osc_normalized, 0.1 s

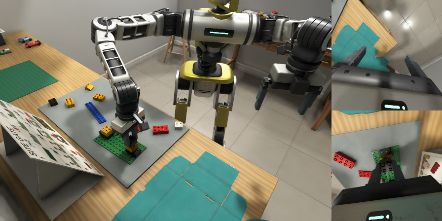R 511 -284 81, 0 0 -100, 89 -46 0, 30. L 499 157 286, 0 0 -100, 0 100 0, 110. Base. Camera 991 -116 661, -75 -7 -66, -13 99 3

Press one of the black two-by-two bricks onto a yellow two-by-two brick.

[-0.003, 0.000, -0.019, 0.000, 0.000, 0.000, 0.63, 0.000, 0.000, 0.000, 0.000, 0.000, 0.000, -1.00, 0.000, 0.000, 0.000]
